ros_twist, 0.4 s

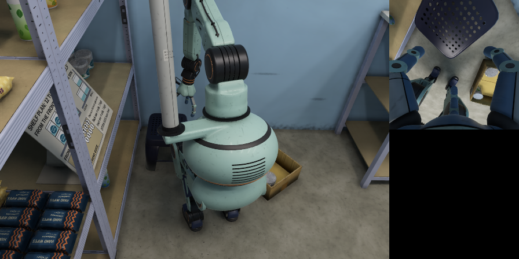R 409 28 375, -5 18 -98, -4 -98 -18, 123, tips 0 -70 147, 60 35 147, -60 34 147. Base. Camera -859 381 1393, 71 -24 -66, -30 -95 2

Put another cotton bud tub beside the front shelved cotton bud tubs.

twist: {linear: {x: -0.139, y: -0.219, z: -0.133}, angular: {x: -0.06, y: 0.15, z: -0.38}}
gripper: {position: 0.122}
thumb: {thumb_x: 0.000, thumb_y: 0.000, thumb_z: 0.000}
index: {index_x: 0.000, index_y: 0.000, index_z: 0.000}
middle: {middle_x: 0.000, middle_y: 0.000, middle_z: 0.000}
cmd_vel: {linear: {x: 0.000, y: 0.000}, angular: {z: 0.000}}
